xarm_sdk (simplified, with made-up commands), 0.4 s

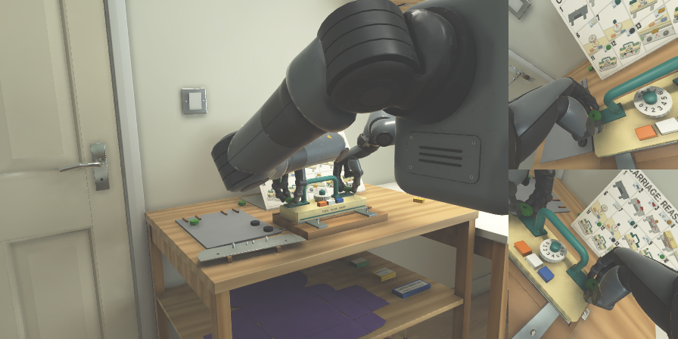R 635 -239 78, -1 -2 -100, 97 25 -2, 23, tips 16 27 123, 25 67 125, 6 66 124, -13 41 61. L 637 -34 80, 1 0 -100, -98 -21 -1, 20, tips 17 -27 122, 25 -63 123, 6 -65 124, -13 -40 61. Base. Camera -252 546 356, 87 -46 -18, -47 -88 -4
right.set_servo_cartesian([635.0, -238.7, 77.8, -179.0, 0.8, 104.6])
right.set_gripper_position(207)
right.move_thumb(16.4, 26.6, 122.8)
right.move_index(25.3, 66.8, 124.8)
right.move_middle(5.6, 66.1, 124.0)
right.move_ring(-13.2, 40.5, 61.3)
left.set_servo_cartesian([637.3, -33.9, 79.8, -179.4, 0.0, -78.1])
left.set_gripper_position(181)
left.move_thumb(17.2, -27.1, 122.5)
left.move_index(25.0, -63.2, 123.4)
left.move_middle(5.6, -65.1, 123.6)
left.move_ring(-13.2, -40.2, 60.8)
base.move(0.0, 0.0, 0.0)

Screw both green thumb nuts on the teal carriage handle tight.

right.set_servo_cartesian([634.8, -239.7, 78.4, -179.7, 0.1, 136.9])
right.set_gripper_position(157)
right.move_thumb(16.4, 29.6, 123.8)
right.move_index(25.2, 64.1, 124.8)
right.move_middle(5.6, 64.3, 124.6)
right.move_ring(-13.2, 40.5, 66.3)
left.set_servo_cartesian([638.5, -33.8, 79.8, -179.2, -0.3, -45.9])
left.set_gripper_position(188)
left.move_thumb(17.5, -28.0, 123.0)
left.move_index(25.0, -65.9, 124.2)
left.move_middle(5.6, -62.9, 124.0)
left.move_ring(-13.2, -40.2, 66.7)
base.move(-0.1, 0.0, 0.0)
